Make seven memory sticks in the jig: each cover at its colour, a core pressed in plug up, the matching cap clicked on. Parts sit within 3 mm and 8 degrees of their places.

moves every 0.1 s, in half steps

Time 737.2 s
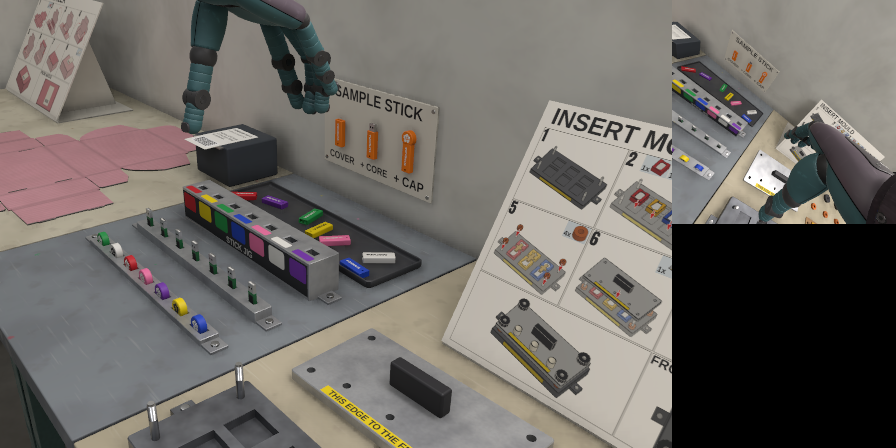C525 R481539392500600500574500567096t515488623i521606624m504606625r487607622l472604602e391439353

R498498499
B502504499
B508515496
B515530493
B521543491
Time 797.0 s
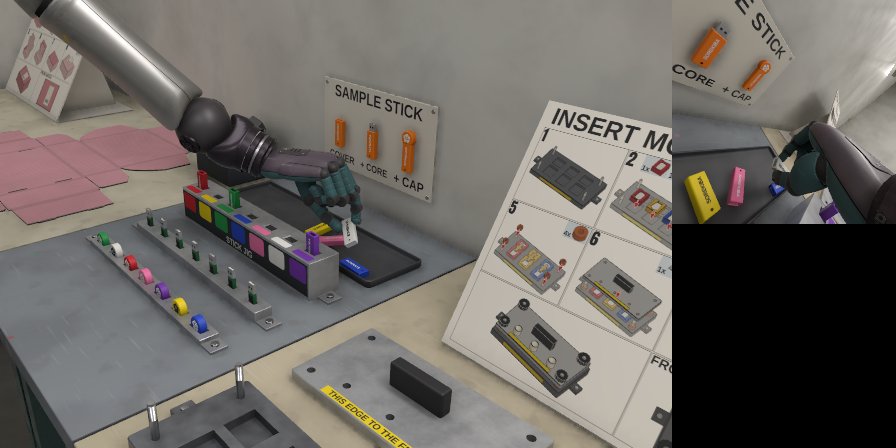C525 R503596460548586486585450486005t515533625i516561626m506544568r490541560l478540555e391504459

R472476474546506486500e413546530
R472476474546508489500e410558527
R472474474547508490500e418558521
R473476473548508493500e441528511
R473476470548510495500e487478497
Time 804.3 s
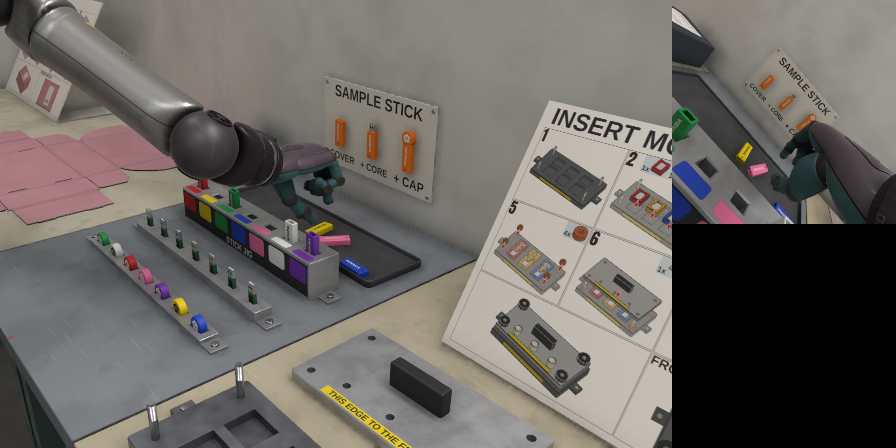C525 R494593464538589525549458576013t515527624i515567626m507543574r490540566l479539560e393520461

R507510514466466488500e503530500
R508510512466466488500e506528499
R507512511468466489500e507530498
R505512512468466489500e504532498
R505512512468466489500
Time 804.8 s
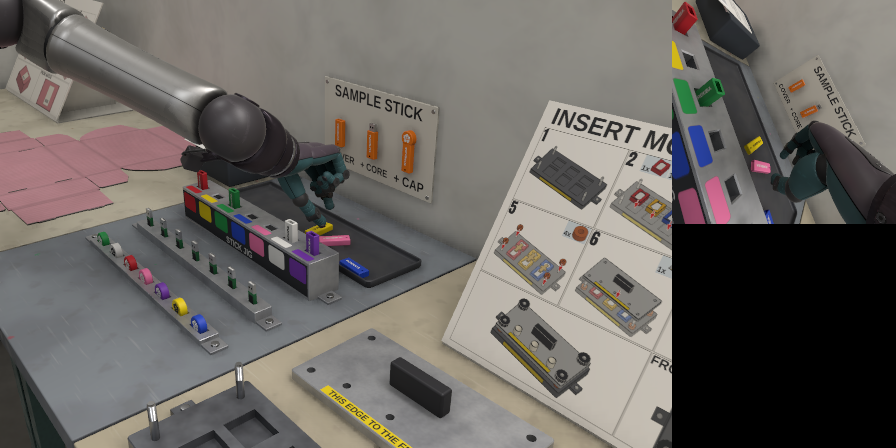C525 R496596467541590512525476594013t515527624i515567626m507543574r490540566l479539560e393526461

R505516509466466488500
R505516509466466488500
R504518508465466489500
R502518507466466490500
R500518503466466490500
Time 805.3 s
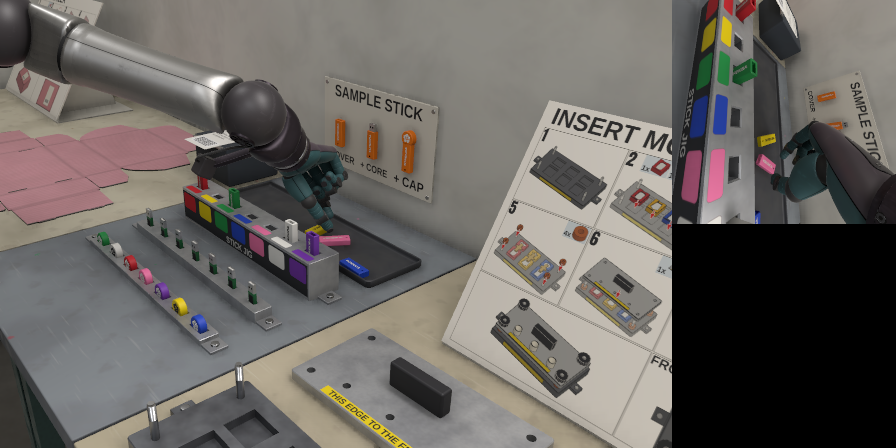C525 R497600469547588501500499600013t515527624i515567626m507543574r490540566l479539560e393532461

R500516500472470490500
R500510500481480492500
R498504499490488497500
R500500500e501512498
Re501510498
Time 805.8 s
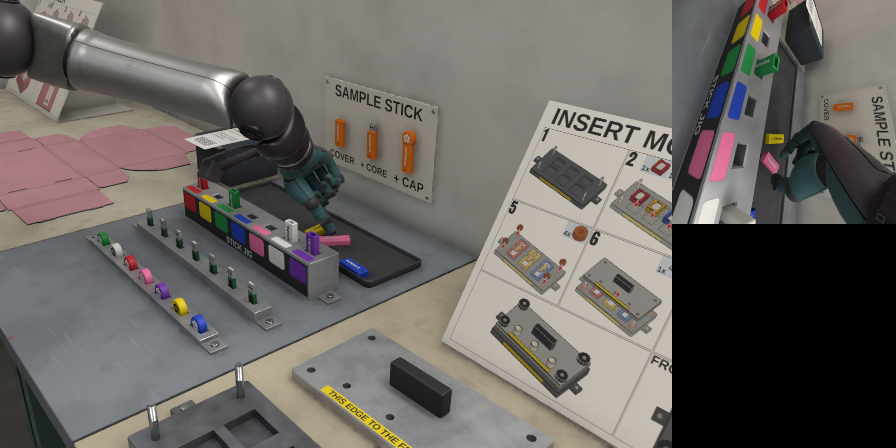C525 R497602469550586497488511599013t515527624i515567626m507543574r490540566l479539560e393535461

hold
R500498497
hold
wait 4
R501508486
R501516477
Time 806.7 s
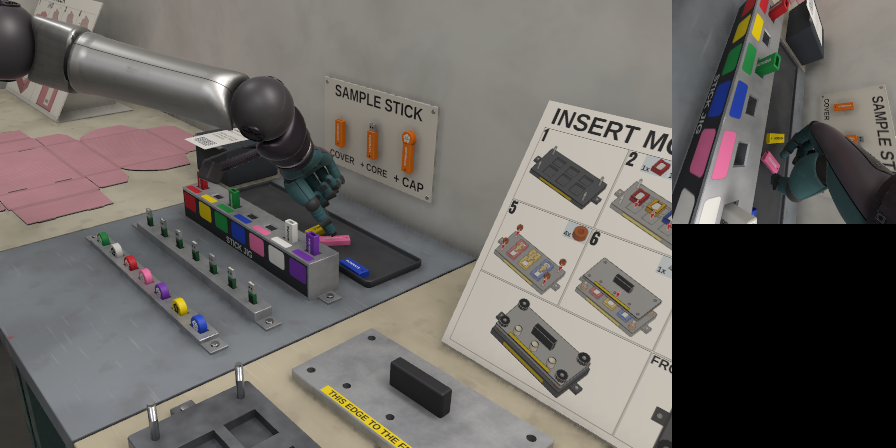C525 R497602468550586497488511599013t515527624i515567626m507543574r490540566l479539560e394536460

R502520476
R500518484
R501512493
R502506494
R509504486
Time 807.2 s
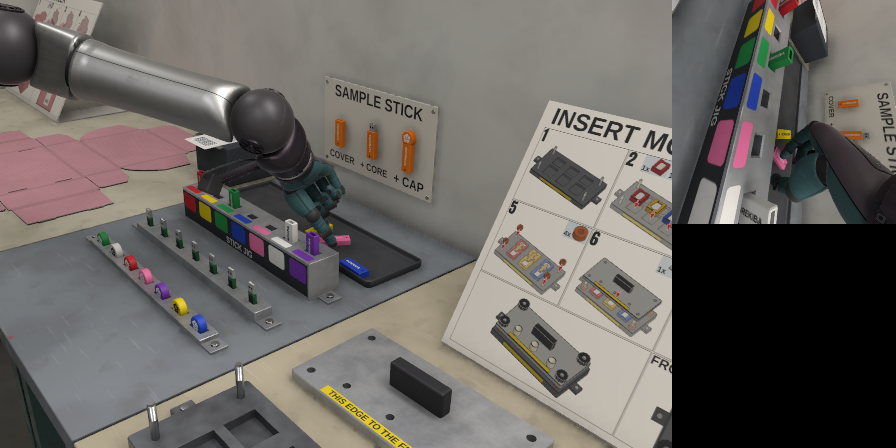C525 R498605466550586497488510599013t515527624i515567626m507543574r490540566l479539560e395538460

R514504480
R514504480
Ri500499500
R505498491
R500492497500500500500
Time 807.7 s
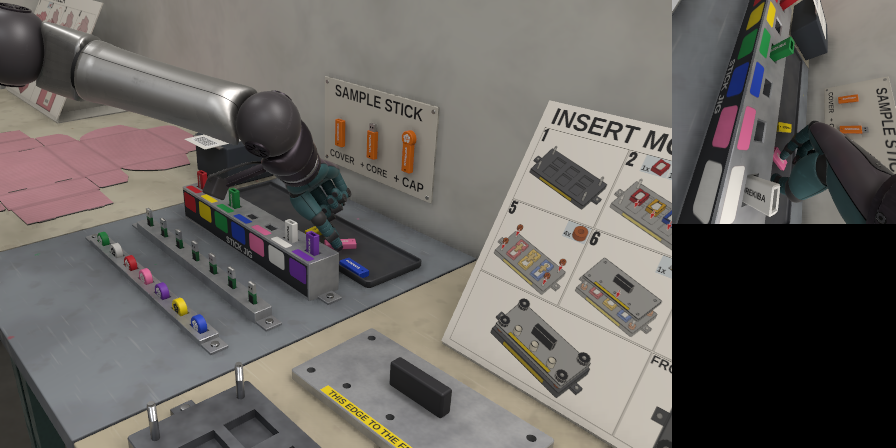C525 R500605463550586497488510599013t515527624i515566625m507543574r490540566l479539560e397537459

R493488512510500500500
R488486527522500502500
R487488525522500502500
hold
hold
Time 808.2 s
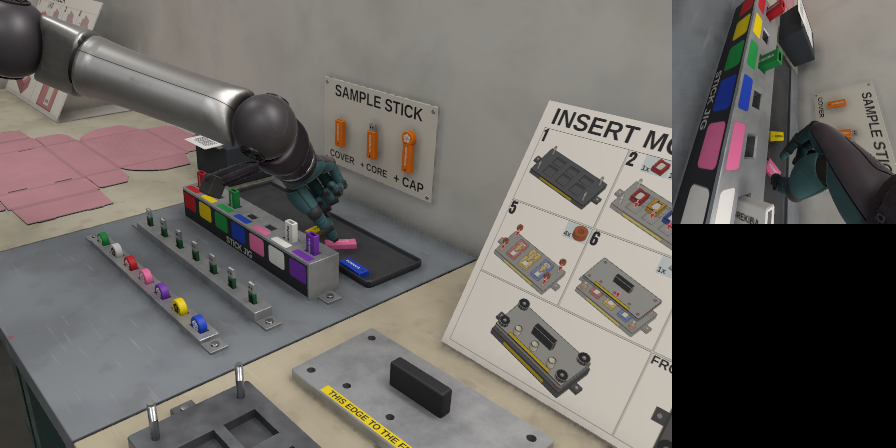C525 R498603467550587506488500599013t515527624i515566626m507543574r490540566l479539560e397535459

R500498500
hold
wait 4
R501510496500502500500
R502522494e503518497
R502528494e504524495
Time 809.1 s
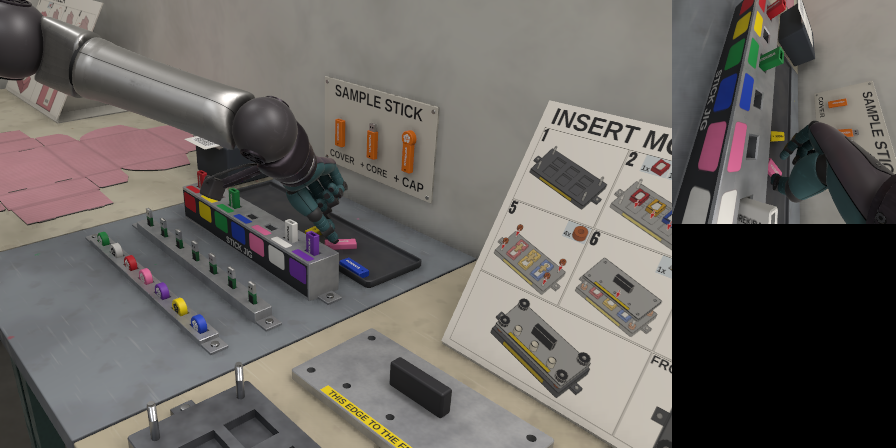C525 R498604467549587506489500599013t515527624i515566626m507543574r490540566l479539560e397536459

R501524496t500505500i501494500
R500518497
R500512497t500505500i501494500
Rt500502500i500494500
Rt501504499i501495499l500500499
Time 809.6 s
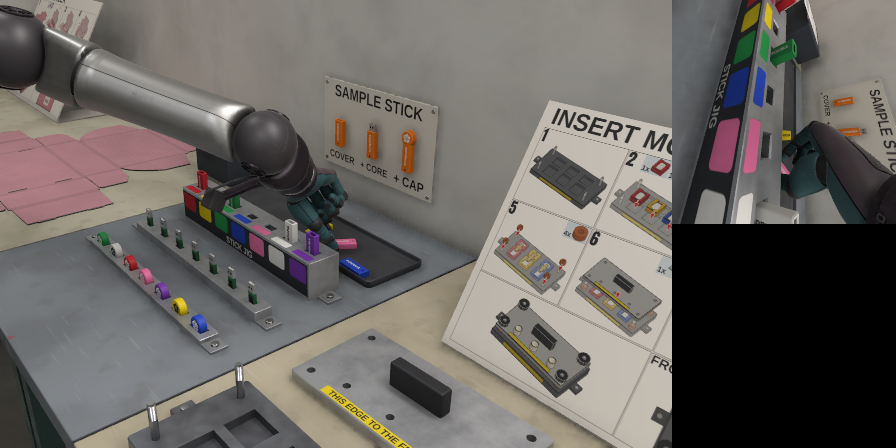C525 R498608467550587506489500599007t515531625i515561626m507543574r490540566l479539560e398538459

Rt501506498i501494498m500500497r500500497l500500497
hold
Rt500508498i501492498m500500497r500500497
Rm500500497r500500497l501500498
R499498494
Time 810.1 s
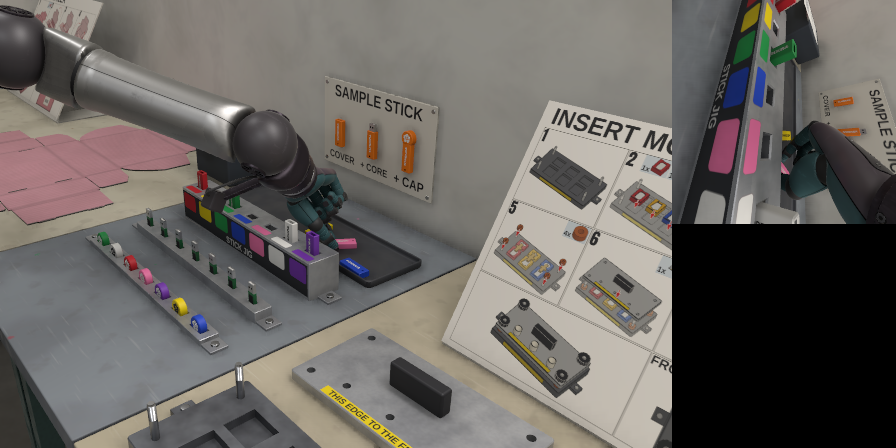C525 R498608467550587506489499599005t515532624i515560626m507544570r490540562l479539556e398538459

R499488494t501507499m500500497r500501498l500501498
R499478494505506504500
R498472496515516507500i501493498m500500498r500501499l500501499
R497472495525526510500t501506498i501494498
R495474493531532513500
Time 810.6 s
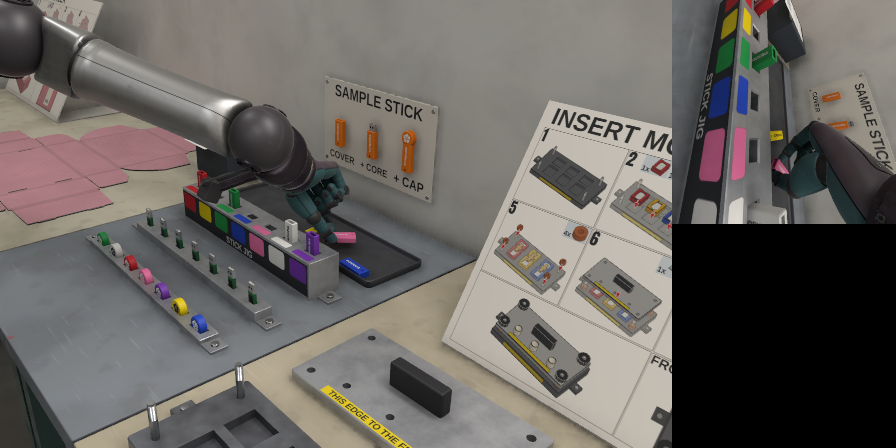C525 R498604467547588509499491600006t515531625i516560626m507544567r490541560l479540554e398535459

R494476492533534514500m500500501
R492478491533534514500e493470505
R490478490533534514500
R489480488533534514500
R488480490533534514500
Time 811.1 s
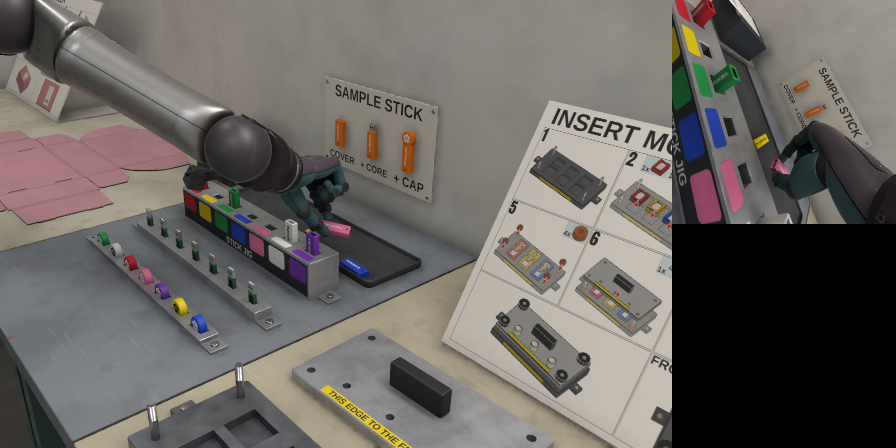C525 R496599466541589519524469592006t515531624i516560626m507544568r490541560l479540554e397528460

R488480490533534514500
R488480490533534514500
R487482487533536514500e490470502
R487482487533536514500
R486482489534534512500
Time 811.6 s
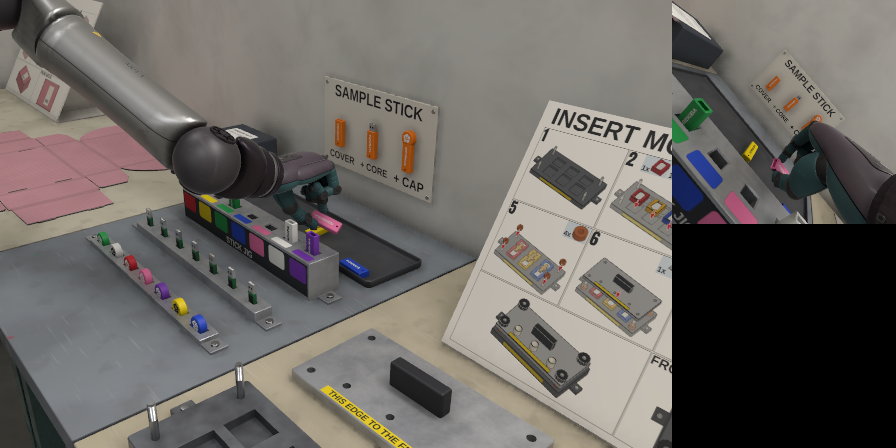C525 R493596464538587530549453573006t515531624i516560626m507544568r490541560l479540554e395520461

R486482489534534512500
R486484489533534514500
R485484487533534514500
R485484487533534514500e486468501
R485484487533534514500
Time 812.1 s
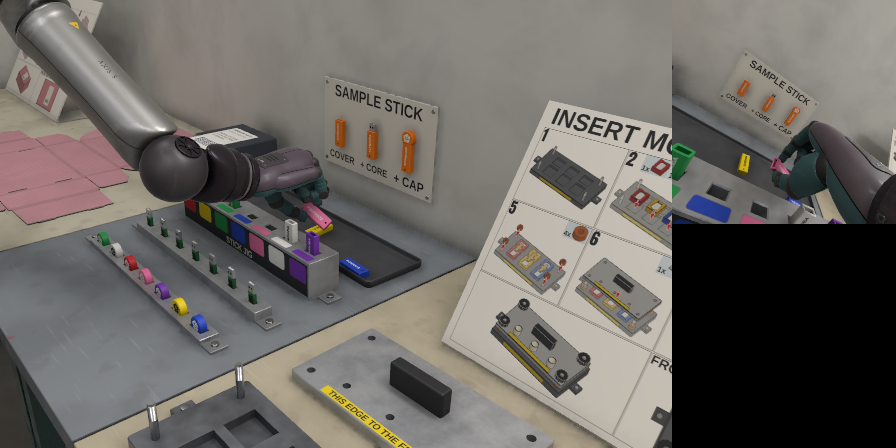C525 R490592463539583541569444546006t515531624i516560626m507544568r490541560l479540554e393513460

R483484489533534514500
R483486489533534514500
R482486488533534514500
R482486488533534514500
R482486488533534514500
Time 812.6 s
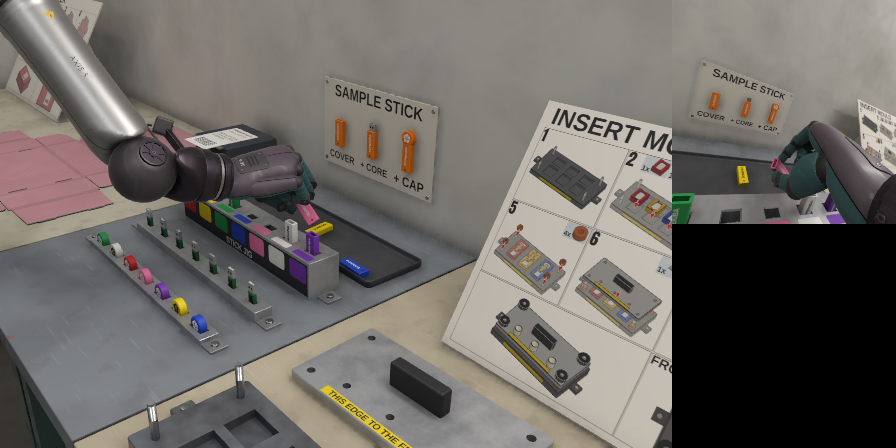C525 R487589461542576550582445514006t515531624i516560626m507544568r490541560l479540554e391506460

R483486489533534514500e481468498
R482488488533534514500
R482488488533534514500
R482488488533534514500
R482488488533534514500
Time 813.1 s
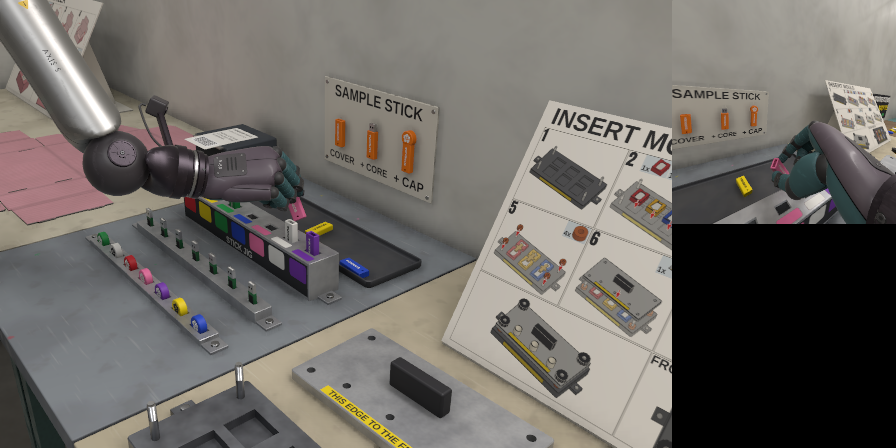C525 R484586459548568556587454481006t515531624i516560626m507544568r490541560l479540554e387499459

R482488488533536514500
R479490488533536514500
R479492488533534514500
R478494489533534514500
R478496489533534514500
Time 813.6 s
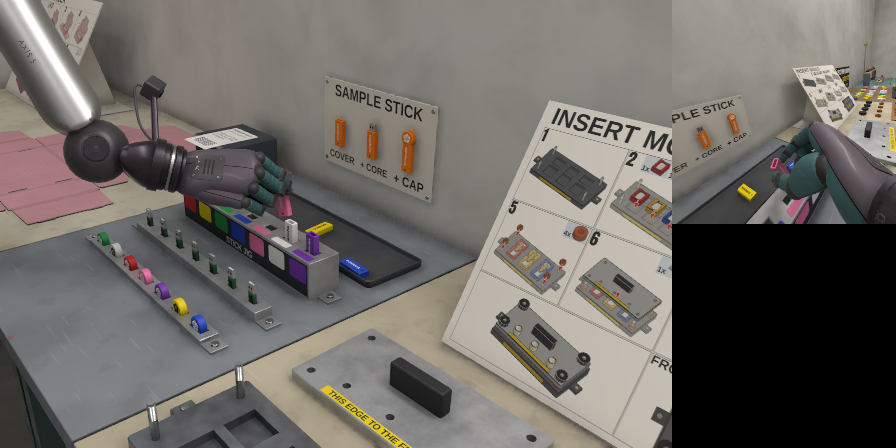C525 R480584457556559558582471451006t515531624i516560626m507544568r490541560l479540554e384491457

R479500488533534514500e482478493
R479506488533534514500
R482512490533534514500
R485516493533534514500
R491516495528530513500
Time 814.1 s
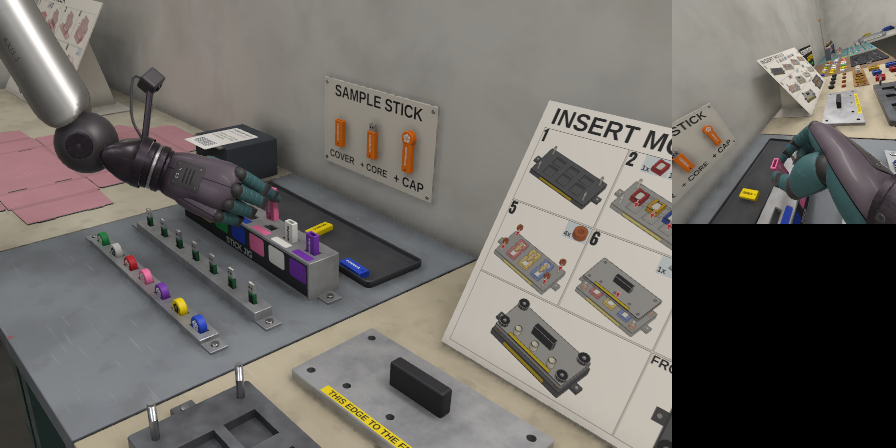C525 R476586456564552556569493428006t515531624i516560626m507544568r490541560l479540554e382488456

R495512496519520508500
hold
R500502497504504501500
hold
hold
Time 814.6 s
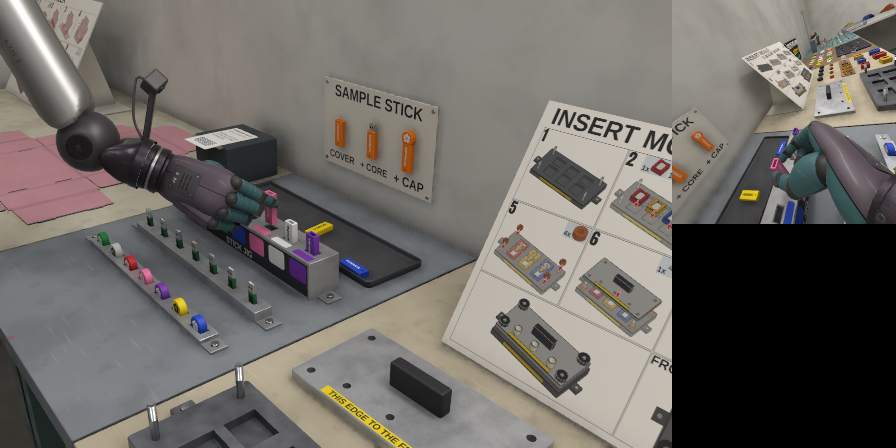C525 R476587455567550555564500423006t515531624i516560626m507544568r490541560l479540554e383487455

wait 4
R500504497
R500508497502502501500
R500514497
R500516497
R498518496
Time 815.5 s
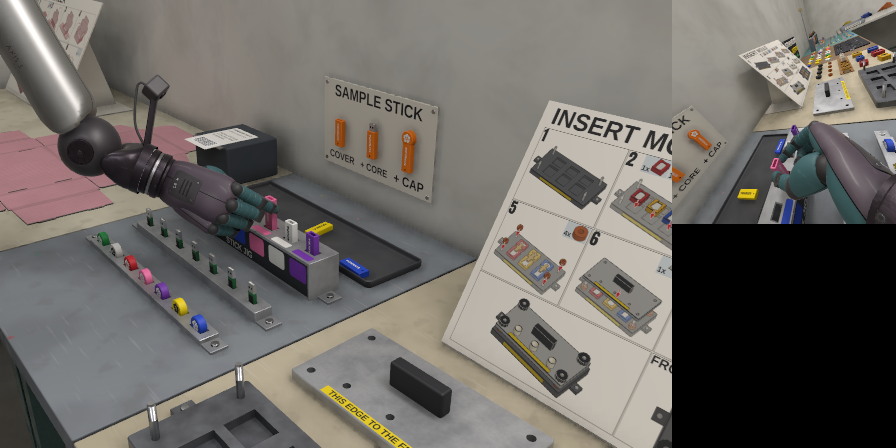C525 R476590455567550555563501422006t515531624i516560626m507544568r490541560l479540554e383488456

R498516496
R500516497
R500514497t501505499i501495499
R500514497t500502500i500498500
R500512497t500499500i500501500
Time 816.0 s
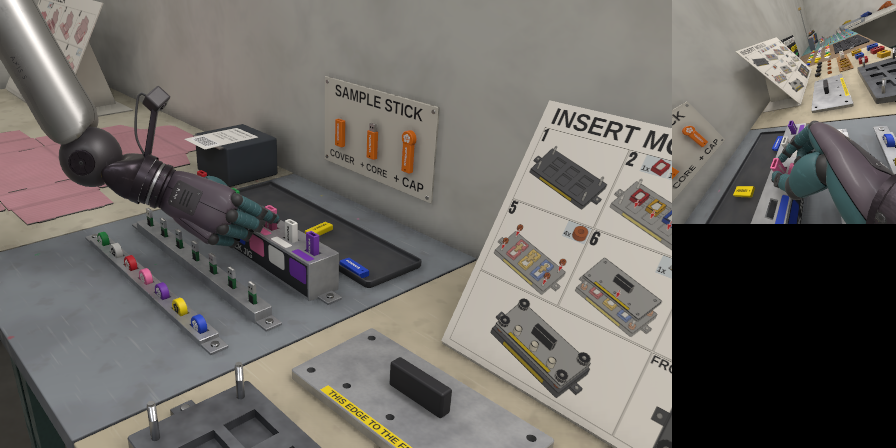C525 R476593455567550555563501422007t515530625i516561626m507544568r490541560l479540554e384492457

Rt500497500i500503500
Rt500495499i499505499
Rt500495500i499506499m500500502r500500502l500500502
Rt500499500m500499503l500498503
Ri500502500m499500505
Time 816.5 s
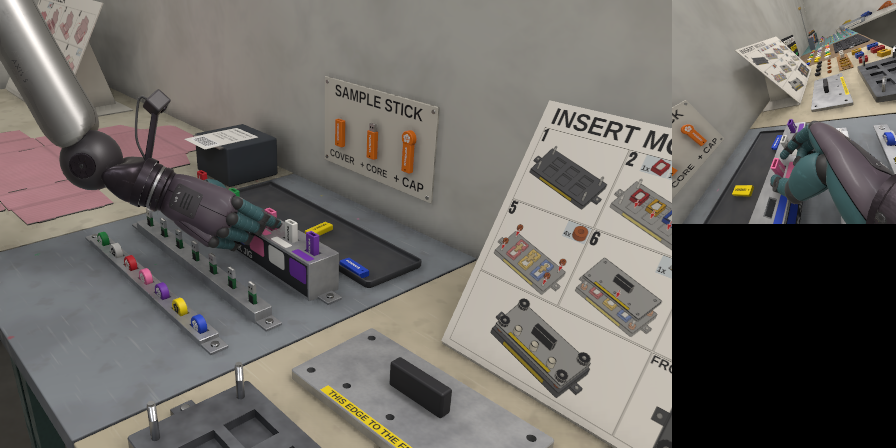C525 R476594455567550555563501422014t515526624i515567625m507543571r491541562l479539557e385493457

Rm499499503r500500502l500499503
Rm500500502
Rm500500502r500500502
R500488497r499500502
R500470497l501500501
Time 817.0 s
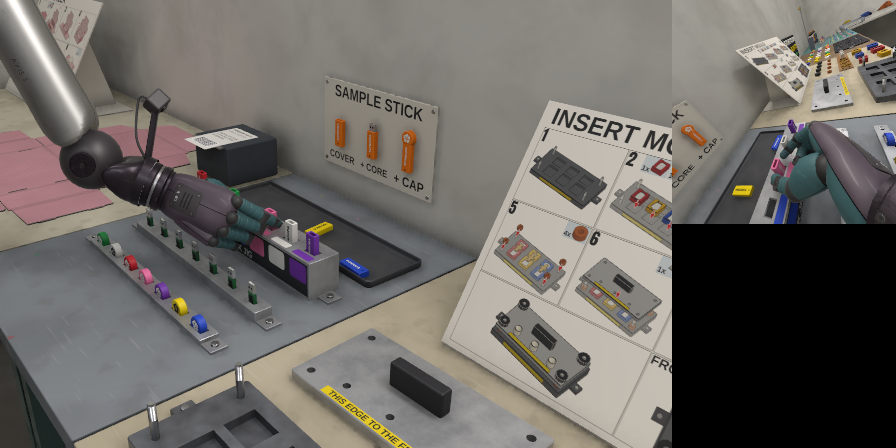C525 R476593455567550555563501422013t515527624i515567625m506543574r490541565l478539559e385492457

R503458497493496499500r500500502
R510458498482488500500e485470490
R518466497469480503500
R525476495462476502500
R531484494459474502500
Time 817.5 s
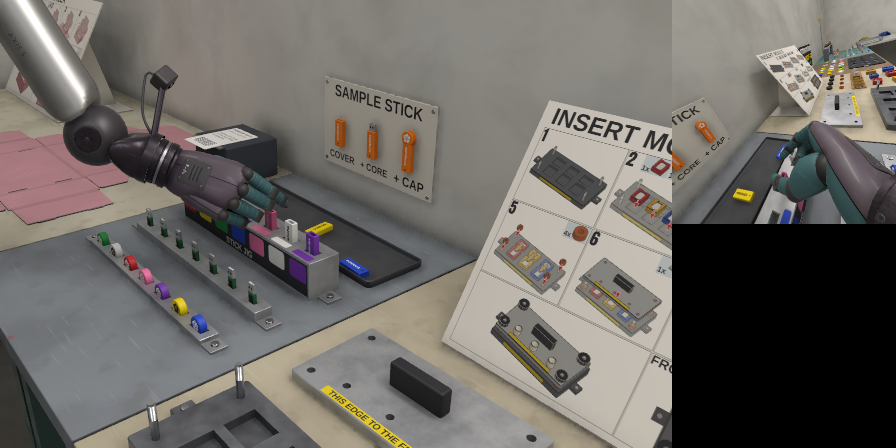C525 R479587455561560552571489431013t515527624i515567625m506543574r490541566l479539560e383486455

R534492494459474502500
R535496495459472502500
R535498495459472502500
R532500496458474504500
R532500496458474504500
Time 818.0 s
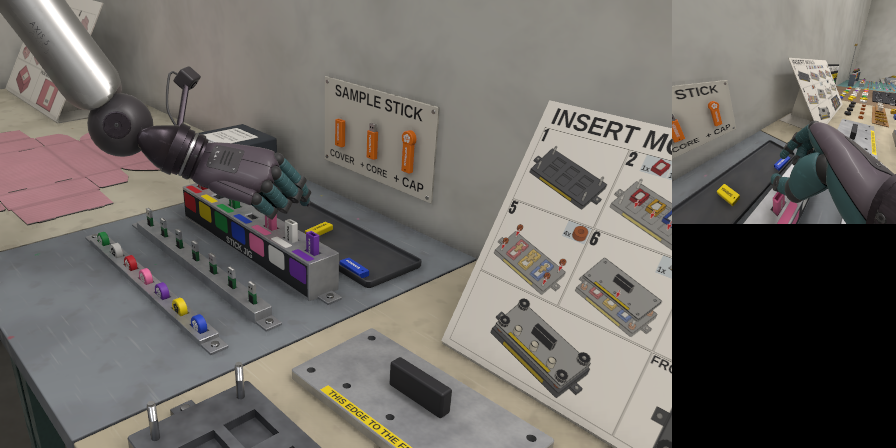C525 R485587454550576542583472452013t515527624i515567625m506543574r490541566l479539560e386486454

R533502498461474504500
R534504497461474504500
R532506496461474504500
R532506496459472502500
R531508497459472502500
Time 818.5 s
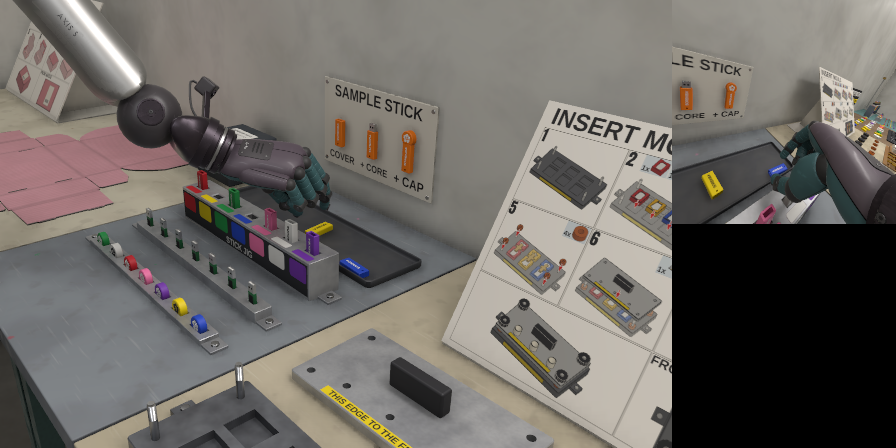C525 R492589454541587527591464478013t515527624i515567625m506543574r490541566l479539560e389487454

R531508497459474502500
R530510499459474502500
R530512499461474504500
R530514499461474504500
R528514497461474504500
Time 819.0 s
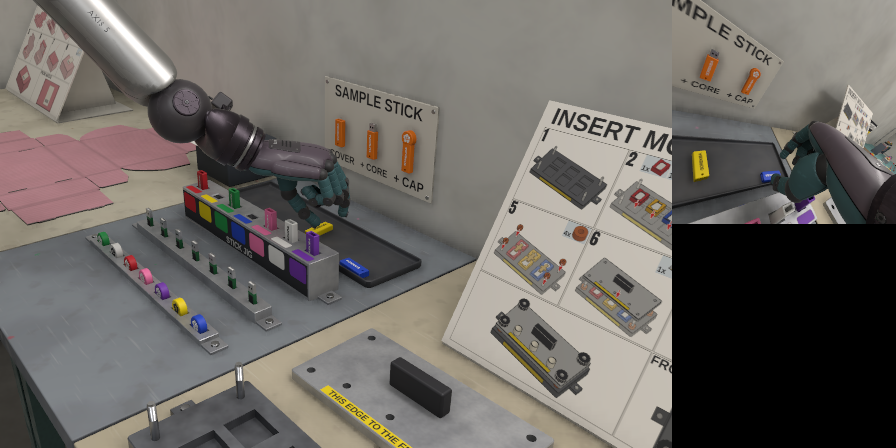C525 R498592453535593508593464507013t515527624i515567625m506543574r490541566l479539560e394490454

R528516497458474504500
R527516499459472502500
R524518499459472502500
R523520498459472502500
R521522499459474502500
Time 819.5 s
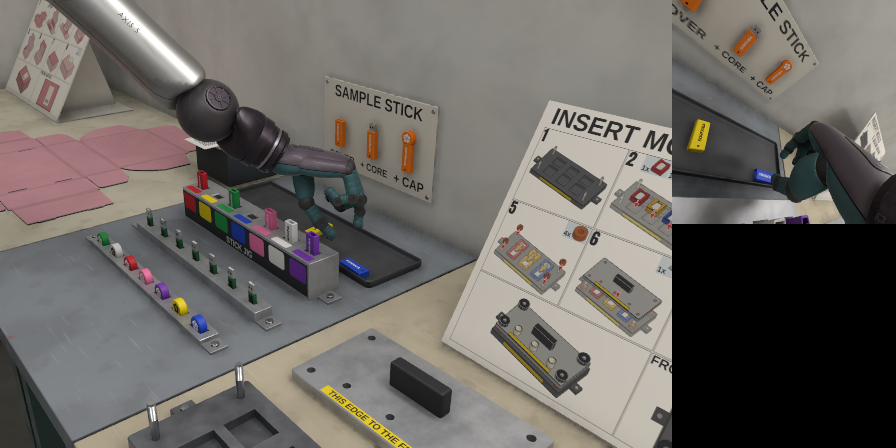C525 R503596452534593486590472534013t515527624i515567625m506543574r490541566l479539560e398494454

R518526500461474504500
R516526500461474504500
R513528500461474504500
R508526499465478502500
R504518501476484501500
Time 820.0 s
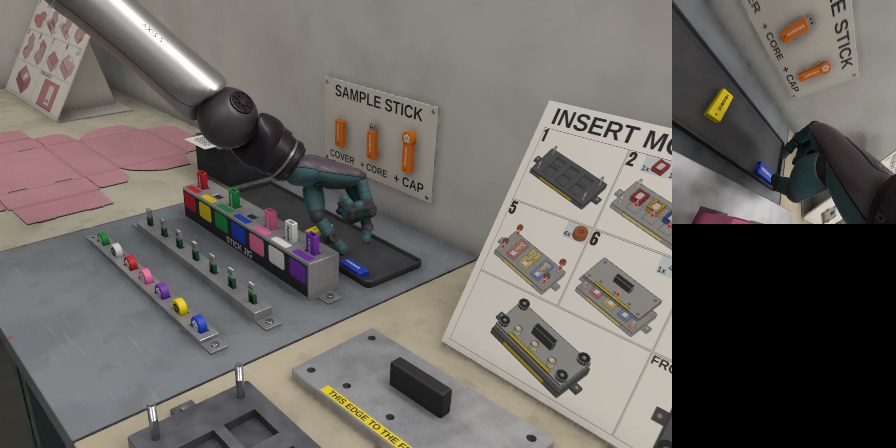C525 R506601452536587467582487555013t515527624i515567625m506543574r490541566l479539560e401499454

hold
R498502499496496502500
hold
hold
R500498497500500500500
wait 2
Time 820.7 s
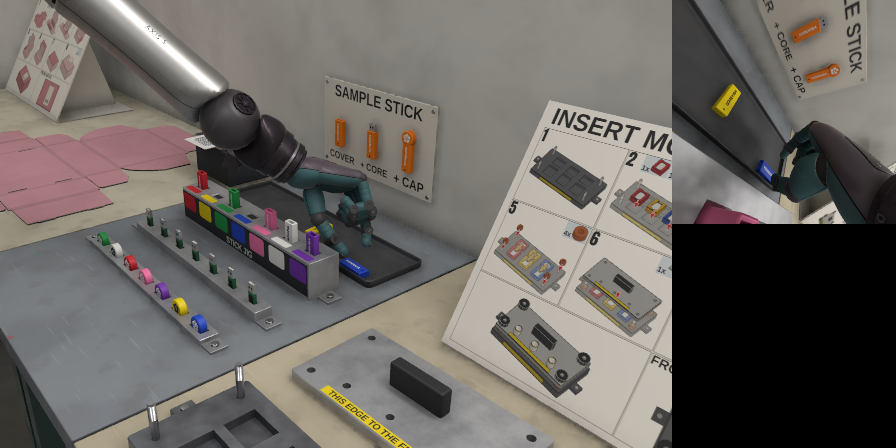C525 R506602452536586465581490558013t515527624i515567625m506543574r490541566l479539560e401500455

hold
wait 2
R509508505
R517516511
R517522511
R511520506
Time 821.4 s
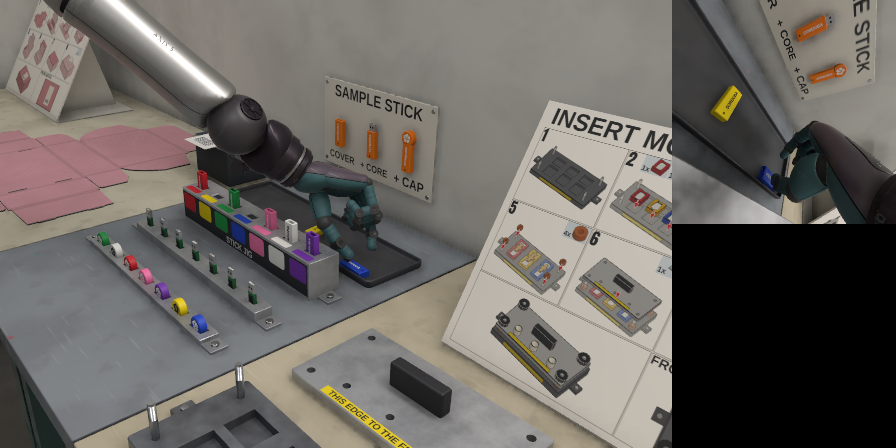C525 R509604454536586465581490558013t515527624i515567625m506543574r490541566l479539560e403502455

R506512499
R506506499
R515504507
R521504515t503500500
R521502515
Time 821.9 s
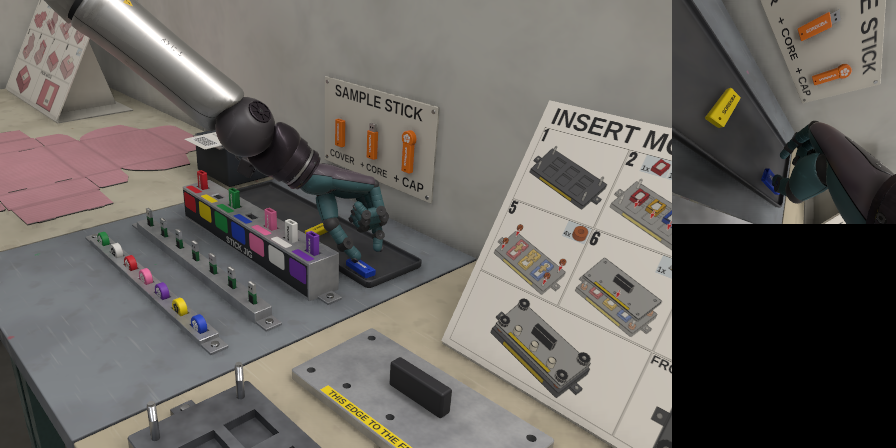C525 R511605456536586464581490558014t512526624i515567625m506543574r490541566l479539560e404505454

R514502511
R507496504t505501501
R501490498500500500500t505500501
R485486490494500508500t505500501
R472486484489500517500t504500500
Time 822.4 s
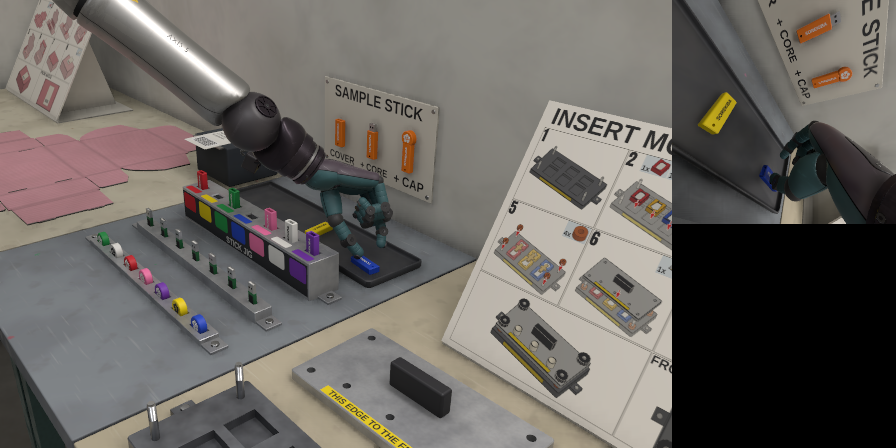C525 R511604456534586463581493558013t517527625i515567625m506543574r490541566l479539560e406504454

R473488486489500517500t499500500
R484492492
Rt497500500
R497498497
hold
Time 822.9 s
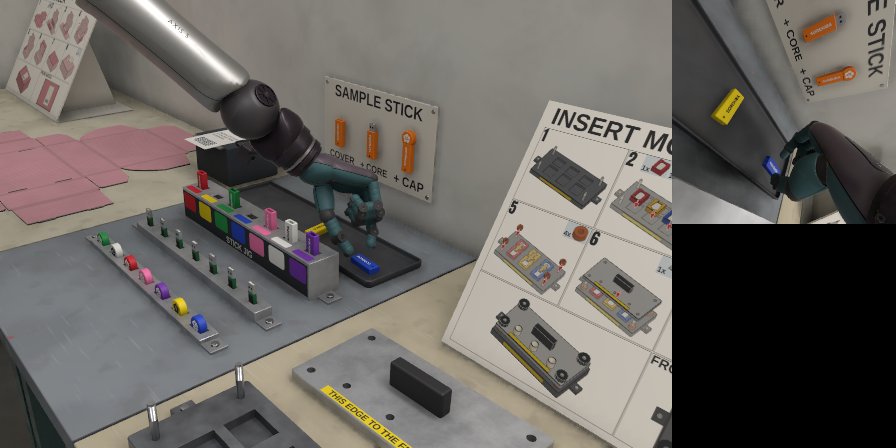C525 R508603455529587459581500558013t515527625i515567625m506543574r490541566l479539560e408497450

hold
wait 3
R500510500500504500500
R502522501500506500500
R502528501500506500500
R503524500t500506500i500495500
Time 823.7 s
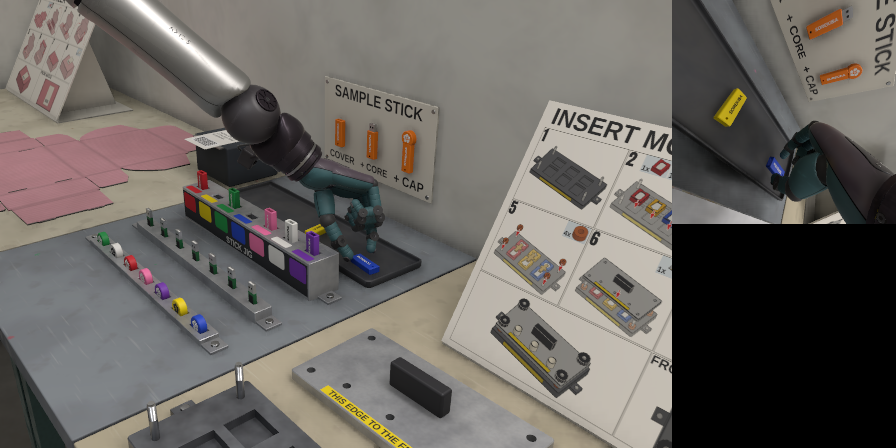C525 R509606455528586458583500556013t515527625i515567625m506543574r490541566l479539560e407500452

R501516498
R500512497t500506500i500495500
Rt500506500i501495500
Rt501503499i501497499
Rt501506498i501494498m500500498r500500498l500501498
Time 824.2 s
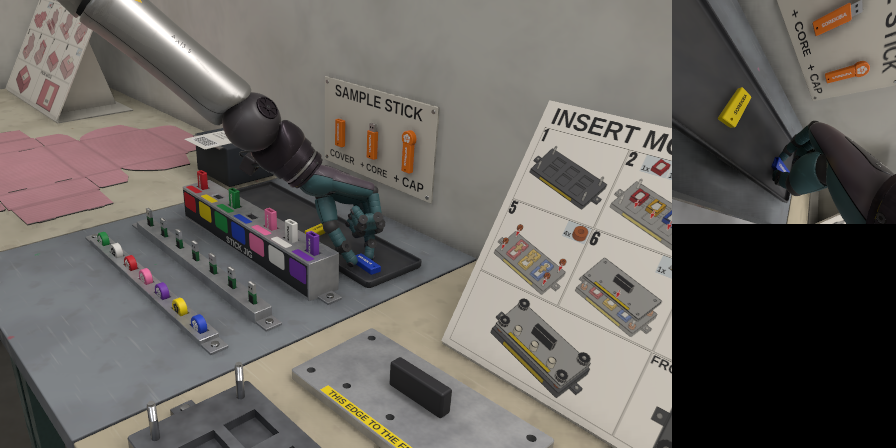C525 R509608456528586458583500556005t514533625i515563626m506543574r490541566l479539560e407503452

Rm500500497r500500497l500500497
Rt501507498i501492498
Rm500500497r500500497l500500497
R498498496
R498486496m500500497r500500497
R497472495507506501500m500500497l500501498
